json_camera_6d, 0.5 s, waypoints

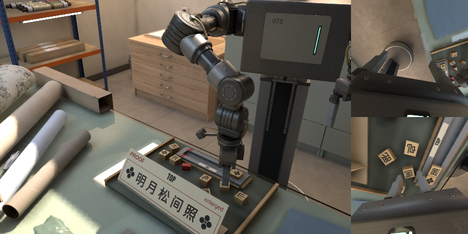R 153 181 954, 0 87 49, 18 -48 86, 38. L 484 7 877, 0 88 48, -96 13 -24, 110. Camera 678, 0 -88 -48
{"right": {"position": [0.153, 0.181, 0.954], "rotation": [-0.984, -0.088, 0.156, 0.179, -0.477, 0.860], "gripper": 0.038}, "left": {"position": [0.484, 0.007, 0.877], "rotation": [0.277, 0.459, -0.844, -0.961, 0.135, -0.242], "gripper": 0.110}}

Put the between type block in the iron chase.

{"right": {"position": [0.153, 0.183, 0.955], "rotation": [-0.984, -0.088, 0.155, 0.178, -0.470, 0.865], "gripper": 0.038}, "left": {"position": [0.484, 0.007, 0.878], "rotation": [0.277, 0.459, -0.844, -0.961, 0.135, -0.242], "gripper": 0.110}}
